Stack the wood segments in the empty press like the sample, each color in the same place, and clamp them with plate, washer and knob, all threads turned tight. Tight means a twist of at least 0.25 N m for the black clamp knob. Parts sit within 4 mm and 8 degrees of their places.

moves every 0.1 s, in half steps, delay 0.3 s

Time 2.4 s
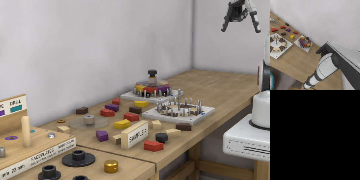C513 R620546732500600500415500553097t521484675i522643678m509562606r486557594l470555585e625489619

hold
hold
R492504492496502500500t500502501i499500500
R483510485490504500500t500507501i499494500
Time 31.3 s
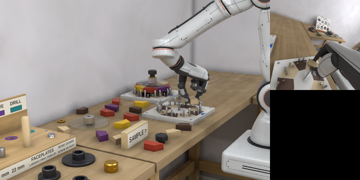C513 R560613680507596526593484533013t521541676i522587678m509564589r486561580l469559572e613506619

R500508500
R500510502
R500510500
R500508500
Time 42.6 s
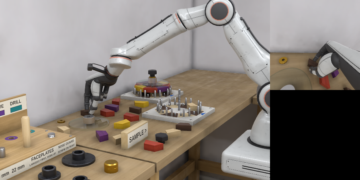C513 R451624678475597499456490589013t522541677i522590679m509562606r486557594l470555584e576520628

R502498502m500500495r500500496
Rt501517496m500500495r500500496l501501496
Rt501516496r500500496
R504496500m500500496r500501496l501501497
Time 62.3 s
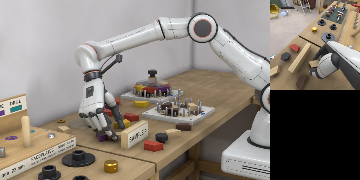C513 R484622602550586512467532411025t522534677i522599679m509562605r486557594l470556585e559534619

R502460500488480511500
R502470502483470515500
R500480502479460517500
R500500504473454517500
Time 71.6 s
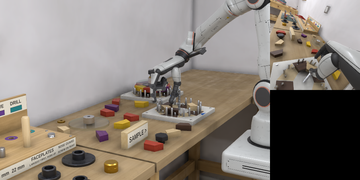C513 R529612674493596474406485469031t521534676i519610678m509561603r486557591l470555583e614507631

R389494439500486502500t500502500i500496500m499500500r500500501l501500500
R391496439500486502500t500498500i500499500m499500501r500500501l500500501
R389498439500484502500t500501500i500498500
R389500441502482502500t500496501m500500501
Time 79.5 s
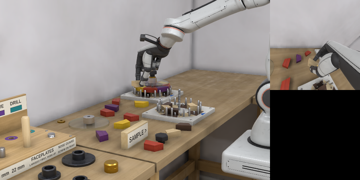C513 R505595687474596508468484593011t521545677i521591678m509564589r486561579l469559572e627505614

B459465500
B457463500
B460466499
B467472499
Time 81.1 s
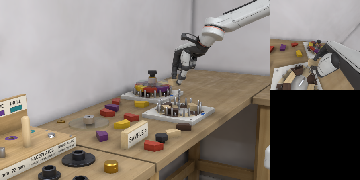C513 R545595693474596508468484593011t521545676i521591678m509564589r486561579l469559572e666505620

R500562494
R500540498
R502518500
R502504500
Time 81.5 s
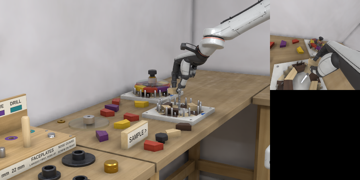C513 R544607692474596507468484593011t521545676i521591678m509564589r486561579l469559572e662505622

hold
hold
R502500500
R502504500
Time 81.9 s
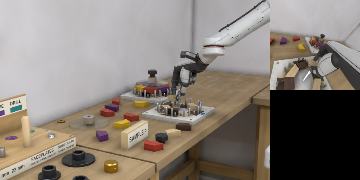C513 R544613692474596507468484593011t521545676i521591678m509564589r486561579l469559572e659506623

R500508498
R500510498502498500500
R500510498
R502506498500500500500
R502502496
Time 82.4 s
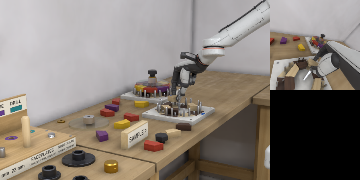C513 R544614692474596507468484593011t521545676i521591678m509564589r486561579l469559572e658506623

R502502492
R502504492
R504506498
R504508500
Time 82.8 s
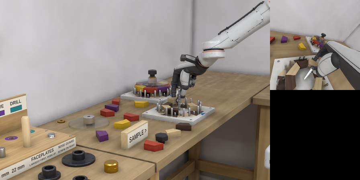C513 R544616691475596508467484593011t521545676i521591678m509564589r486561579l469559572e658506623

R502510500
R500510502
R500510502
R502510502
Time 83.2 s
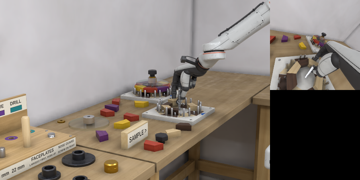C513 R544617690474596508467484593011t521545676i521591678m509564589r486561579l469559572e657506623

hold
hold
hold
R500500504t501507498i501493498
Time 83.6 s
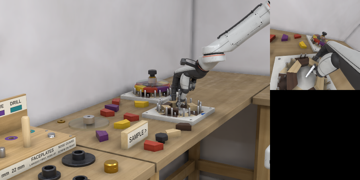C513 R544620690475596508467484593011t521545676i521591678m509564589r486561579l469559572e656506624

Rt499500500i500499500
R500498506t500499500i500501500
R502496508t500499500i500503500
Rt501499500i500504500
Rt500499499i499505500
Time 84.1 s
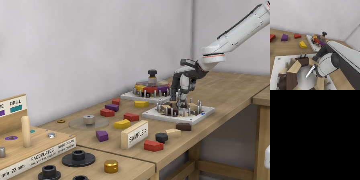C513 R544620691475596508467484593012t520543677i522591678m509564589r486561579l469559572e655506624

R502498504i499507501
Ri499507501
Ri498508501
Ri498508501
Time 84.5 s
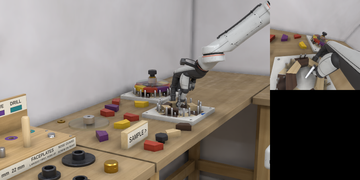C513 R544619691475596508467484593015t521540677i523590677m509564589r486561579l469559572e655506624

Rt500496501i498512501m500499503r500499502l500499502
R504492500t500495501i498514501m500499508l501497504
R506486496i498515501m500499511r500497508l501498507
R504474498i498513501m500500507r500498506l501499505
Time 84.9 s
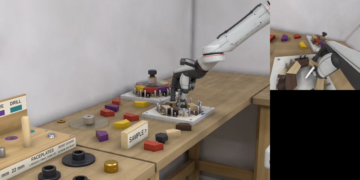C513 R544619691474596508467484593016t521540676i522592678m509564589r486561580l469559572e655506624

R504464502t501498500i498510501l500499503
R506448506m500500503r500500503l500500502
R508434506498500500500i501495500r500500503l501500502
R512412499496500500500i501491499m500500503l501500502
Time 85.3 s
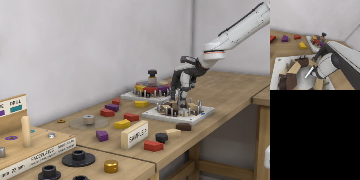C513 R544616691474596508467484593026t520536677i521604678m509562599r486558587l469556579e657506623

R515398487494498500500i501491499m499500503r500500503l501500502
R510406457492498500500m499500503r500500503l500500503
R501424426492498498500r500500503
R489452398492498498500m500500502r500499502
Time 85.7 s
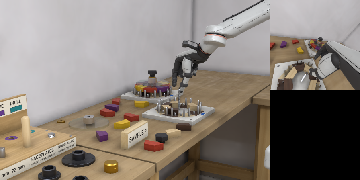C513 R546600691474596506467485593026t521534677i521601678m509562602r486558590l470556581e665505620

R481474387490498498500l501499501
R477490383488498499500
R476496381488498501500
R476500381488498501500
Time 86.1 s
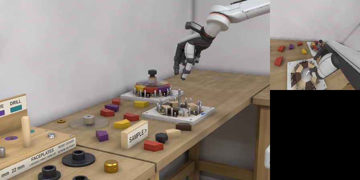C513 R546585673474597501467490594025t521534677i521600678m509562604r486557593l469556584e676506617

R476504381488496499500
R474510381488496499500
R475516383488498499500
R477534389488498499500
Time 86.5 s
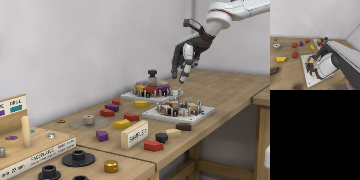C513 R541584647474596495466496594025t521534677i521599678m509561605r486557594l470555585e676506620

R479552397488498501500
R484580419488498501500
R489600440490496500500
R492600466490496500500
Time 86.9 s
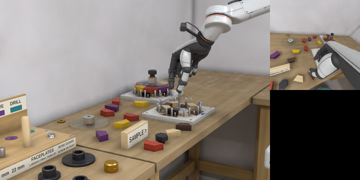C513 R536590622475596488465503594025t521534677i521599678m509561605r486557594l470555585e669506622

R497590482
R502566494
R502542498496500502500
R502518502
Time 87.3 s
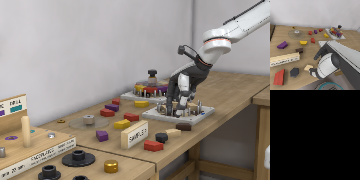C513 R534610610475595482464509593025t521534677i521599678m509561605r486557594l470555585e659506619

hold
hold
R500514500500500498500t500503500i500497500
R500528500502500498500t500506500i500495500
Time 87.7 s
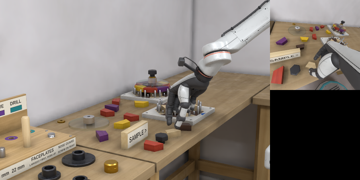C513 R534618610474595480464510593025t521534677i521599678m509561605r486557594l470555585e655506618

R500530500i500495500
R502524502t500505500i500495500
R502514502t500505500i500495500
Rt500505500i500495500
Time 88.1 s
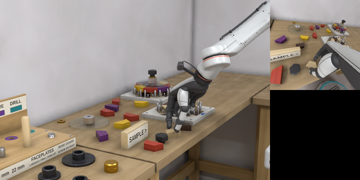C513 R534622609476595480464510593019t521538677i521596678m509562605r486557594l470555585e653506618

Rt500505500i500494500
Rt500503499i500496499
Rt501508497i501491497m500500497r500501497l500501497
Rt501514495i502486495m500500495r500500496l501500496
Rt501515496i502486496r500500496l501501496
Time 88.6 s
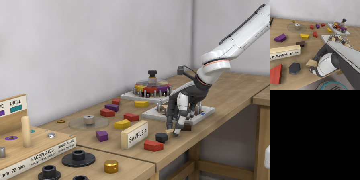C513 R534625609475595480464510593013t521543677i522592679m509562605r486557594l470555585e651506617

Rt501515496m500500495r500500496l501501496
R502496502m500500496r500500496l501501496
R504488506i502486496m500500496r500501496
R507476516m500500496r499501496l500501497
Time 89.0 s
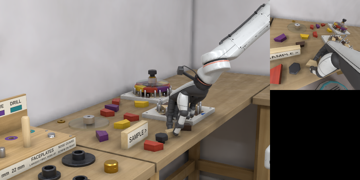C513 R534625609475595481464510593011t522544676i522590678m509562601r486557590l470555581e651506617

R514462535498504500500m500500496r499501496l500501497
R521450559494508498500m500500496r499501496l500501497
R530446581494512496500m500500496r500501497l500501497
R535448596494516496500
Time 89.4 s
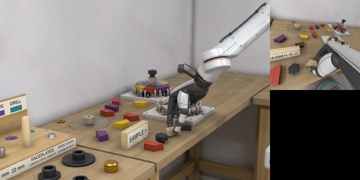C513 R534622611475595481464510593011t522544676i522591678m509562596r486558585l470557577e653506618

R539456602492518496500m500501497r500502498l500501498
R541466608492520494500
R541484610492520496500
R539502610494518496500m500501499r499502499
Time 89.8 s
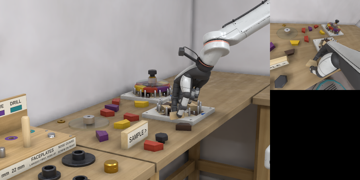C513 R540611627475594478472515595011t522544676i522591678m509562591r486558581l469558573e664505621

R535518598496516496500
R528526579498512498500
R521528553500508498500
R513522529
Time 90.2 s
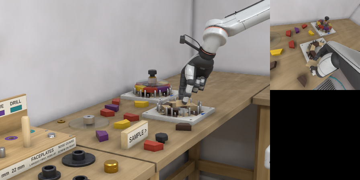C513 R548607651474593474486523596011t522544676i522591678m509563589r486560580l469559572e670506620

R507512512502502500500
hold
hold
hold
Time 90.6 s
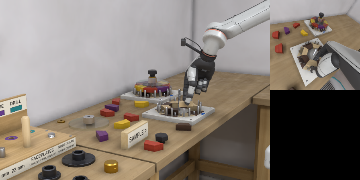C513 R552612663474593474492525596012t522544676i522591678m509564589r485561579l469559572e668505619

hold
hold
R500502500502500500500
R500506500504500500500
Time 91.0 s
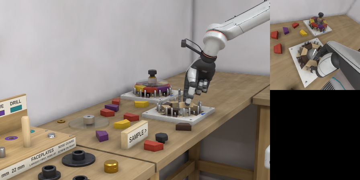C513 R552613664474593474492524597012t522544676i522591678m509564589r485561579l469559572e668505619

R500510500506498502500
R500510500506498502500
R500506502
R498504504
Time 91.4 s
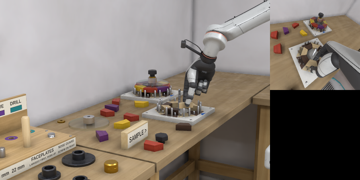C513 R552614664474593476492523597012t522544676i522591678m509564589r485561579l469559572e667505620

R496504508
R496504508
R498506504
R502508500
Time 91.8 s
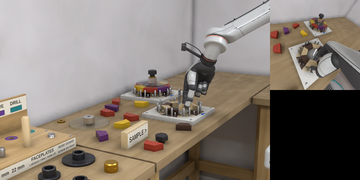C513 R551615664473594478491520598012t522544676i522591678m509564589r485561579l469559572e667505620

R502510500
R502510500
R502510500
R502510498
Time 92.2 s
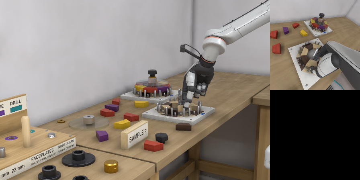C513 R551617665474594478491520597012t522544676i522591678m509564589r485561579l469559572e665505620

Rt499514497
hold
hold
R502502500
